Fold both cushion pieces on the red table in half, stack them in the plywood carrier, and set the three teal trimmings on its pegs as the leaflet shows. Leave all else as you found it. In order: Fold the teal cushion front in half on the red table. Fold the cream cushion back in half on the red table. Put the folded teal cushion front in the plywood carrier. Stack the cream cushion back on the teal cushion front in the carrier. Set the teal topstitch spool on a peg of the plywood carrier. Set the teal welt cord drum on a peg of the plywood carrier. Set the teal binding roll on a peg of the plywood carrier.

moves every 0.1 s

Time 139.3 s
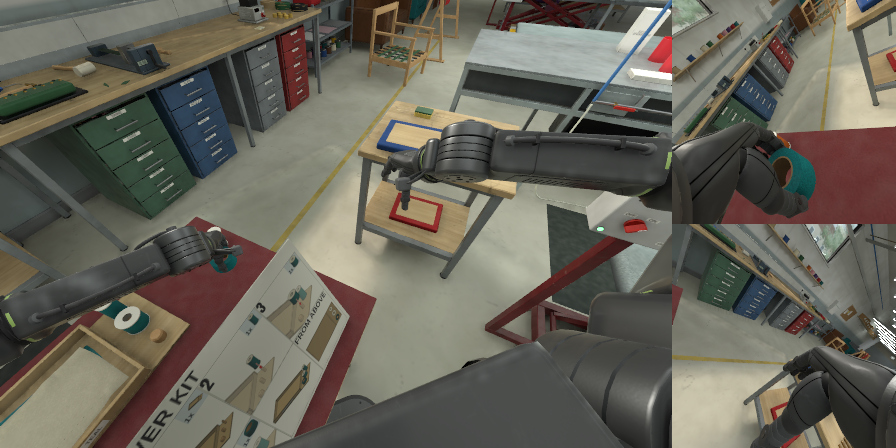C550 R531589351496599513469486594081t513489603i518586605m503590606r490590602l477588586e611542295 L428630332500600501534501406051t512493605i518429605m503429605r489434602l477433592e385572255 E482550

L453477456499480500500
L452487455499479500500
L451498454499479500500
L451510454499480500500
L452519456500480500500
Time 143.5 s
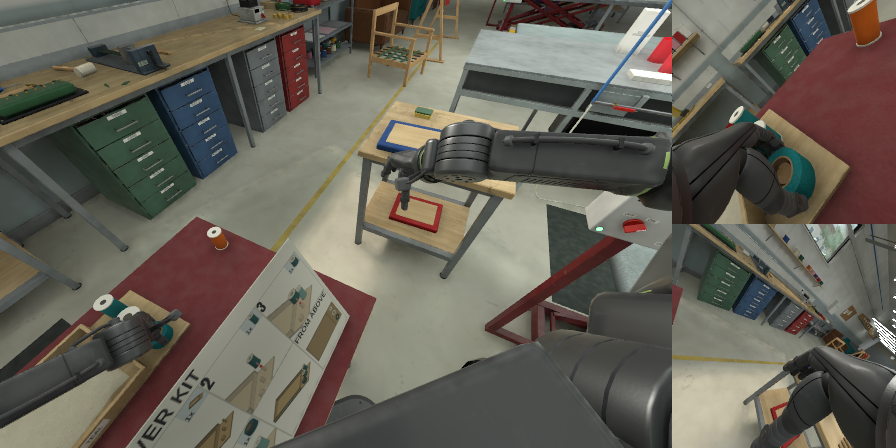C550 R531589352496599513469486594081t513489603i518586605m503590606r490590602l477588586e611542296 L389661297500600499579499439051t512493605i518429605m503429605r489435602l477433592e377576227 E482550

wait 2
Lt500493500i500504500m500503500r500501500
Lt500499500i500501500m500501500r500501500
Lt500501500i500499500m500499500r500499500l500499500
Lt500501500i500498500m500498500r500498500l500498500
L500500499t500502500i500498500m500497500r500497500l500497500
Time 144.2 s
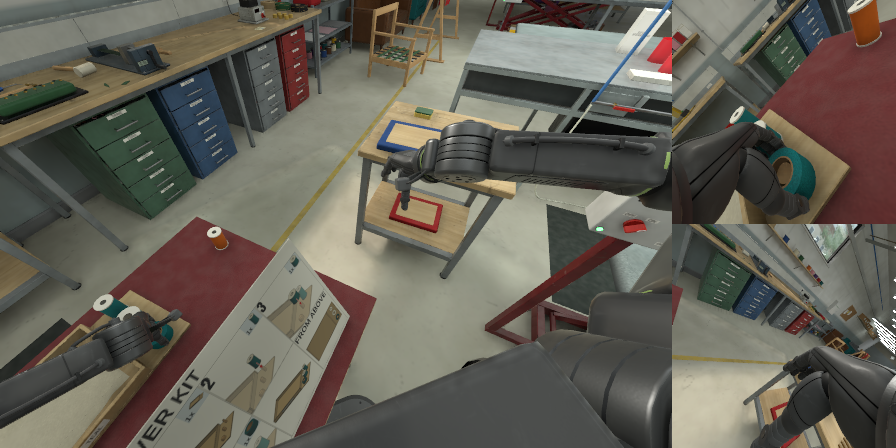C550 R531589352496599513469486594081t513489603i518586605m503590606r490590602l477588586e611542296 L389661297500600499579499439055t513495605i518427605m504427606r489433602l477431592e377576227 E482550

Lt500503500i500497500m500497500r500497500l500497500
Lt500505500i500494500m500493500r500491500l500494500
Lm500492499r500489500l500493499
Lm500492499
Lr501496500l500495498
Lm499496499
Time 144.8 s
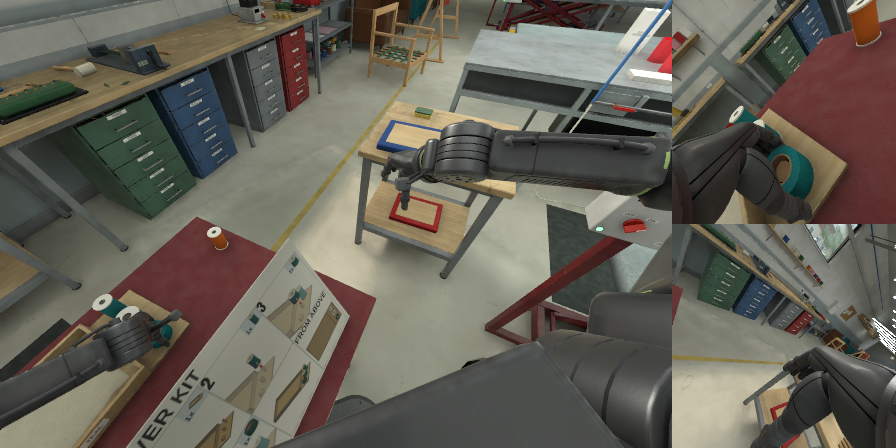C550 R531589352496599513469486594081t513489603i518586605m503590606r490590602l477588586e611542296 L389661297500600499579499439066t512500605i518421605m504420605r489421602l477423591e377576227 E482550

hold
hold
hold
Lm500499500
L500496499m500500501
L500487499500500499500
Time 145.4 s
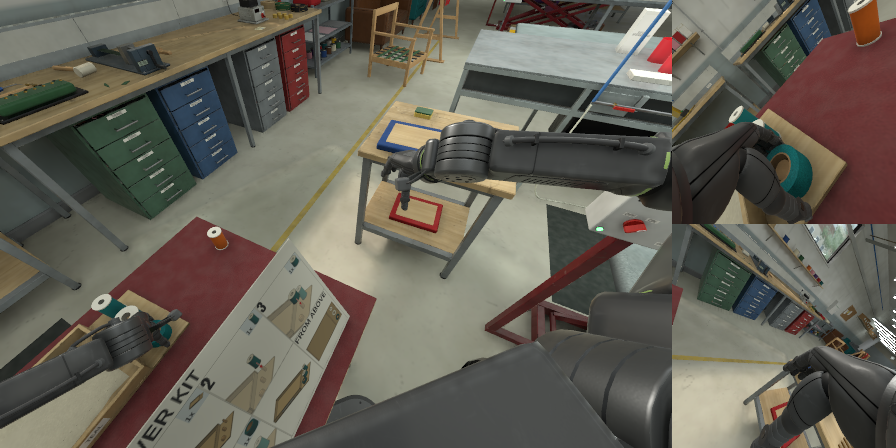C550 R531589352496599513469486594081t513489603i518586605m503590606r490590602l477588586e611542296 L389661297501600499579499439068t512500605i518421605m503419605r490421602l477422591e377576226 E482550

L500474499m500501500
L500460500m500502500
L501449498t500501500i500499500r500499500l500497499
L504442497
L508440495t500503500i500497500m500497500r500496500l499496498
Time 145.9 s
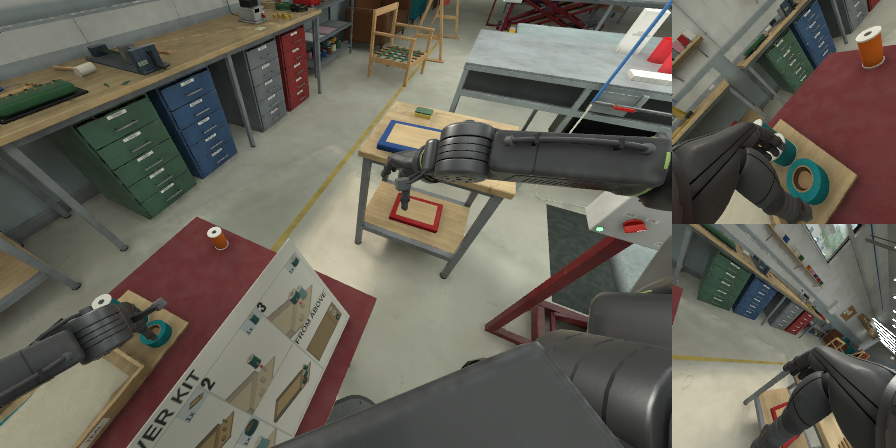C550 R531589352496599513469486594081t513489603i518586605m503590606r490590602l477588586e611542296 L390644297501600499580499439068t512501605i518421605m503420605r490421602l477420590e374569222 E482550

L513439493m500497500
L515442491t500504500i500496500m500496500r500495500l499496498e496478491
L515451491i500497500m500497500e496474497
L514459493e496468504
Re498500501 L512465494t500502500i500498500m500498500r500498500e497462507
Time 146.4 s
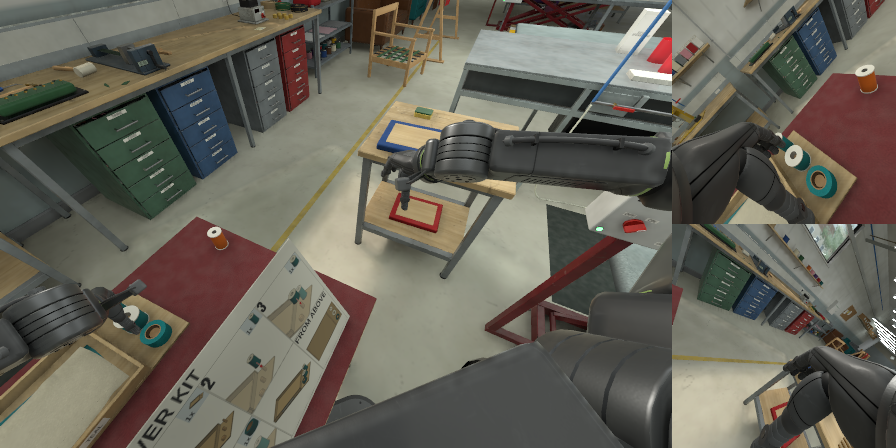C550 R531589352496599513469486594081t513489603i518586605m503590606r490590602l477588586e611542296 L395622295501600500579499439077t512506605i518415605m503416605r490415602l477417588e372559218 E482550

Re499501501 L509470494r500499500e498463507
Re499501501 L507475494l500498499e500468505
L505483495e501478504
hold
hold
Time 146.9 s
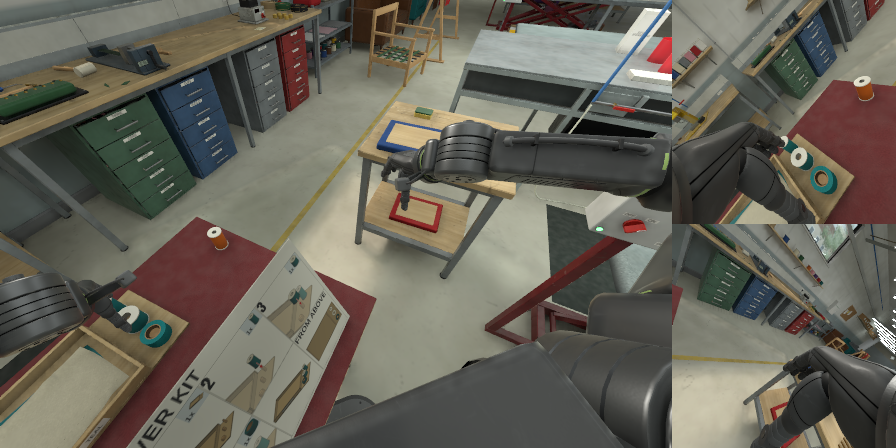C550 R531589352496599513469486594081t513489603i518586605m503590606r490590602l477588586e611543296 L398612293501600499580499439080t512507604i518414605m503415605r490414602l477415587e372547220 E482550

hold
hold
hold
hold
hold
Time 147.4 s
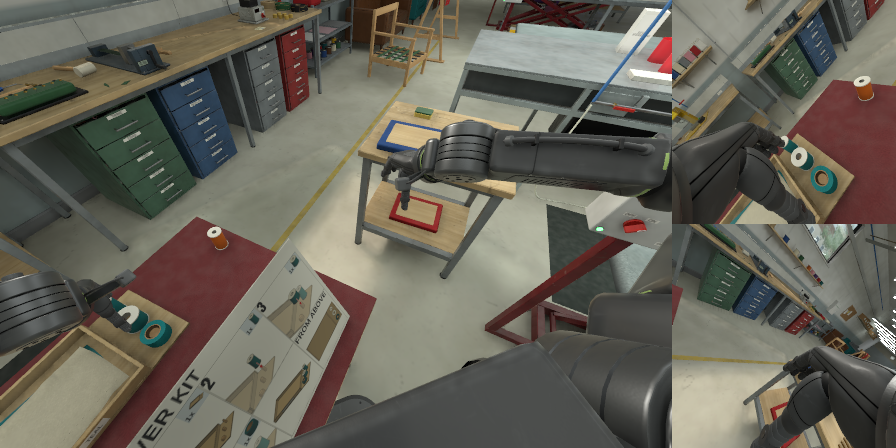C550 R531589352496599513469486594081t513489603i518586605m503590606r490590602l477588586e611543296 L398612293501600499579498439080t512507604i518414605m503415605r490414602l476415587e372547220 E482550

hold
hold
L500499499
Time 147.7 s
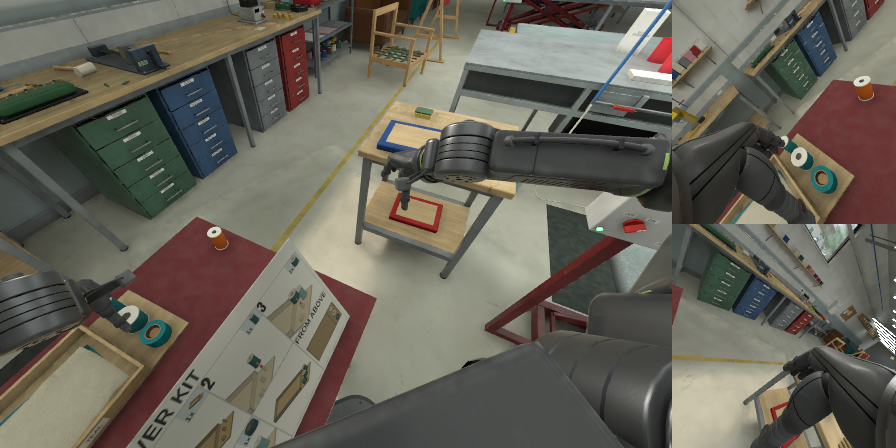C550 R531589352496599513469486594081t513489603i518586605m503590606r490590602l477588586e611543296 L398612293501600499579498439080t512507604i518414605m503415605r490414602l476415587e372547220 E482550

done
